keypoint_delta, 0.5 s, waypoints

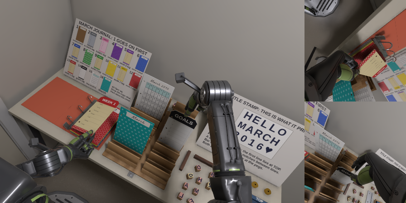R 242 556 423, -13 99 -7, 43 12 90, 16, tips 15 31 124, 23 62 125, 6 62 125, -10 40 66, -22 39 60. L -112 756 401, 51 3 86, -4 -100 6, 0, tips 16 -41 123, 22 -53 125, 6 -50 125, -10 -43 55, -22 -42 51. Base. Camera 824, 15 77 62, 98 -19 0

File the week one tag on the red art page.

R498521497t500500500i500500500m500500500r500501500l500500500 L494509502498500502497500502t494468482i498515493m499515490r500500500l500500500 B500500500
